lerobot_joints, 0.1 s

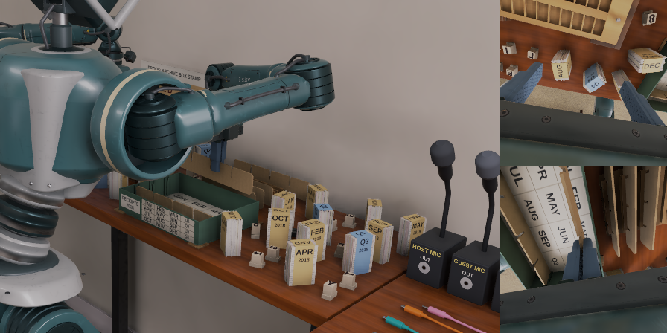R joints 101 20 -100 102 -81 79 -10, 418 -19 916, 2 4 -100, 100 0 2, 2. L joints 113 74 -100 116 -79 99 -138, 379 339 983, -1 0 -100, 0 -100 0, 110. Torso joints 333. Base. Camera -620 -1021 1377, 72 63 -30, 67 -74 5
{"right_j1.pos": 101.4, "right_j2.pos": 20.0, "right_j3.pos": -100.3, "right_j4.pos": 101.6, "right_j5.pos": -81.5, "right_j6.pos": 79.4, "right_j7.pos": -9.8, "right_grip.pos": 2, "left_j1.pos": 112.9, "left_j2.pos": 74.0, "left_j3.pos": -100.2, "left_j4.pos": 115.6, "left_j5.pos": -78.9, "left_j6.pos": 98.6, "left_j7.pos": -138.1, "left_grip.pos": 100, "t1.pos": 333.1, "forward.pos": 0.0, "left.pos": 0.0, "turn_left.pos": 0.0}

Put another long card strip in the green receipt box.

{"right_j1.pos": 101.9, "right_j2.pos": 21.5, "right_j3.pos": -99.9, "right_j4.pos": 112.7, "right_j5.pos": -82.4, "right_j6.pos": 78.2, "right_j7.pos": -0.2, "right_grip.pos": 0, "left_j1.pos": 112.9, "left_j2.pos": 74.0, "left_j3.pos": -100.2, "left_j4.pos": 115.6, "left_j5.pos": -78.9, "left_j6.pos": 98.6, "left_j7.pos": -138.1, "left_grip.pos": 100, "t1.pos": 333.1, "forward.pos": -0.2, "left.pos": 0.1, "turn_left.pos": 0.0}
